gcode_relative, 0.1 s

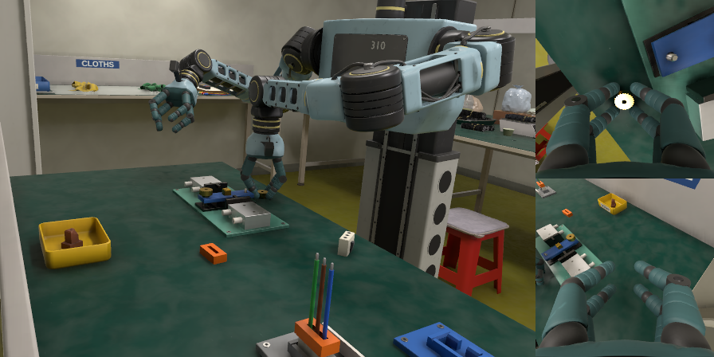R 406 -351 141, 65 48 -59, 59 -81 0, 24, tips 19 -20 131, 19 20 131, -19 21 131, -19 -20 131. L 296 -107 17, 0 0 -100, 83 -56 0, 13, tips 19 15 131, 19 -14 131, -19 -15 131, -19 14 131. Base. Camera 934 649 319, -63 -73 -27, -77 64 6

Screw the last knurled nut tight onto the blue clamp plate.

T1 G91 G1 X0.0 Y0.0 Z0.0 A0.0 B0.0 C0.0 S24.4
T2 G91 G1 X0.0 Y0.0 Z0.0 A0.0 B0.0 C0.0 S2.7
